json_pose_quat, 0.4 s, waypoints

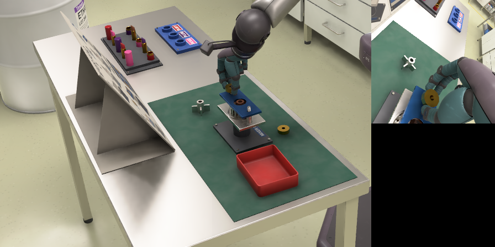R 554 -47 120, 0 0 -100, -5 -100 0, 22, tips 15 29 124, 24 66 125, 6 67 125, -10 41 64, -21 40 57. Base. Camera 1105 1179 903, -27 -79 -55, -92 38 -10
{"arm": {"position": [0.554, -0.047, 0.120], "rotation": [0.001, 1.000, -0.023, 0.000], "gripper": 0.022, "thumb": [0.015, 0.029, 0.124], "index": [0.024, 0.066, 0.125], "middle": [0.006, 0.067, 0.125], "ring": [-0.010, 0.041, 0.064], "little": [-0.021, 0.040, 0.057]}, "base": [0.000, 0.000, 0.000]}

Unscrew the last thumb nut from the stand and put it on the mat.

{"arm": {"position": [0.553, -0.047, 0.120], "rotation": [0.001, 0.943, 0.332, 0.002], "gripper": 0.007, "thumb": [0.017, 0.049, 0.117], "index": [0.023, 0.057, 0.122], "middle": [0.006, 0.058, 0.121], "ring": [-0.010, 0.041, 0.060], "little": [-0.020, 0.040, 0.055]}, "base": [0.000, 0.000, -0.001]}
